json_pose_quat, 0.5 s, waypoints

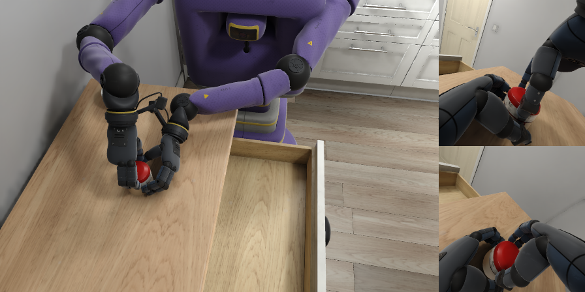R 683 -188 940, -1 -1 -100, 99 10 -1, 57, tips 17 4 105, 26 76 107, 7 76 107. L 677 -179 905, 62 -67 -41, -75 -66 -4, 62, tips 17 2 106, 26 -76 107, 7 -76 107. Camera 1070 81 1575, -60 -12 -79, -17 99 -2
{"right": {"position": [0.683, -0.188, 0.940], "rotation": [0.000, -0.670, -0.742, 0.005], "gripper": 0.057, "thumb": [0.017, 0.004, 0.105], "index": [0.026, 0.076, 0.107], "middle": [0.007, 0.076, 0.107]}, "left": {"position": [0.677, -0.179, 0.905], "rotation": [0.208, 0.760, -0.355, 0.503], "gripper": 0.062, "thumb": [0.017, 0.002, 0.106], "index": [0.026, -0.076, 0.107], "middle": [0.007, -0.076, 0.107]}}

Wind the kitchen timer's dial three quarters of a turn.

{"right": {"position": [0.682, -0.188, 0.941], "rotation": [0.000, -0.667, -0.745, 0.006], "gripper": 0.039, "thumb": [0.018, 0.025, 0.104], "index": [0.026, 0.062, 0.105], "middle": [0.007, 0.069, 0.106]}, "left": {"position": [0.677, -0.180, 0.905], "gripper": 0.041, "thumb": [0.018, -0.019, 0.106], "index": [0.026, -0.061, 0.105], "middle": [0.007, -0.067, 0.105]}}
